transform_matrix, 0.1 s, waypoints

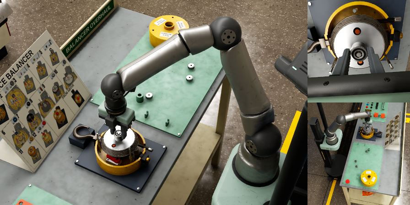R 487 164 1062, 1 0 -100, -100 4 -1, 32. Camera -28 951 2236, 29 -60 -74, -91 -42 -1
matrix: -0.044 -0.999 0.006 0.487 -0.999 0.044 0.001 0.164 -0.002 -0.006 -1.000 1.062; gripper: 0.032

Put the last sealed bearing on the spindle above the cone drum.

matrix: -0.037 -0.999 0.002 0.487 -0.999 0.037 -0.004 0.163 0.004 -0.002 -1.000 1.062; gripper: 0.061
